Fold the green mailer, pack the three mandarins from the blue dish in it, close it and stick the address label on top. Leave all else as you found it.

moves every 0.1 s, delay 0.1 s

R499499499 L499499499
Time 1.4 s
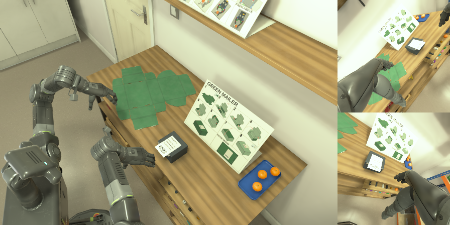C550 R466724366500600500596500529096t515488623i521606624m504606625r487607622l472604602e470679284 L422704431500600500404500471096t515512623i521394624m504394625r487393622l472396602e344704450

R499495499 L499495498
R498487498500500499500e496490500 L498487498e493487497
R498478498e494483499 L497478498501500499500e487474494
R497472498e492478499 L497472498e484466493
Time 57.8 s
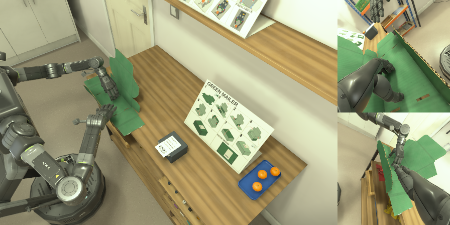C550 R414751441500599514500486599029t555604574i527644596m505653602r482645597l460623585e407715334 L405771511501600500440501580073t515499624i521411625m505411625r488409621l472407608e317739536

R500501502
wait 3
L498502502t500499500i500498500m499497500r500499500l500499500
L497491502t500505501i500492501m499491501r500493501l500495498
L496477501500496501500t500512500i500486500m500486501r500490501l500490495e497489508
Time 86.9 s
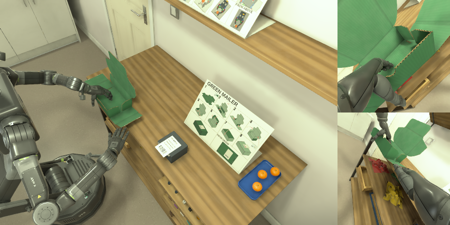C550 R429774418503595532507467594027t555604574i526641601m505652603r482645598l460623585e377740323 L395772499504600503409505460096t515512623i521396625m504393625r488394621l472397603e309750532

R509472516497484501500m499502498
R509473517497483500500m499503497
R509476519496482500500 Lt500500499
R509478522496482499500
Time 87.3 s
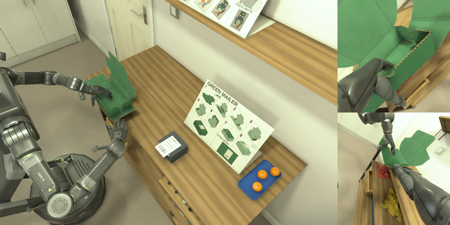C550 R433762424495596527482473595027t555604574i526641601m503653603r482645598l460623585e396734333 L395772499504600502409505460096t515512623i521396625m504394625r488394621l472397603e309750532

R508479526497483499500m501502497
R506481529497484499500m501503497 Lt500498501
R505482531497485499500m501502497 Lt500496501
R504485532497488498500m500501498 Lt500495502m501508503
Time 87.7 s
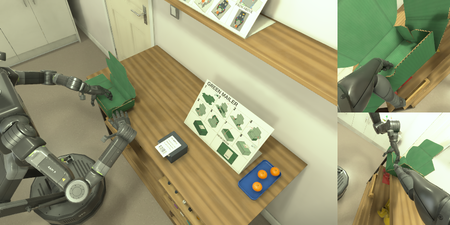C550 R435755433491597521462477590028t555604574i526641601m504654601r482645598l460623585e406736346 L395772499504600502409505460096t515512622i521396625m504394625r488394621l472397603e309750532

R502487532498491498500m500501499
R499490533498493498500m499500500
R498492533497494498500
R497496532497496498500m499500500 Lt500500499
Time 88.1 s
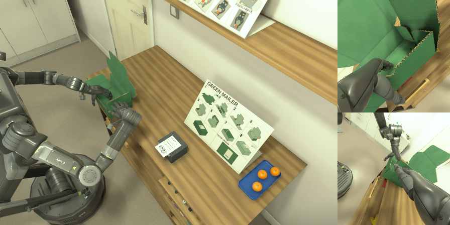C550 R436750445490598516448481584028t555604574i526641601m505655600r482645598l460623585e414736362 L395772499505600503409505460096t515507624i521396625m504394625r488394621l472397603e309750532

R496498531497497498500m499500500 Lt500501499
R495501530497498498500 Lm500507502
R495505530497499497500 Lt500504500
R495510527496499497500m499500500 Lt500505500
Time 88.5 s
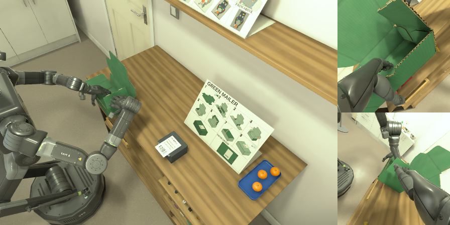C550 R434749457492599511444486581028t555604574i526641601m505654601r482645598l460623585e418735375 L395772499505600503409505460096t515507623i521396625m504394625r488394621l472397603e309750532

R494515523496499497500
R495514517497500498500
R497509509
R499503503499500499500
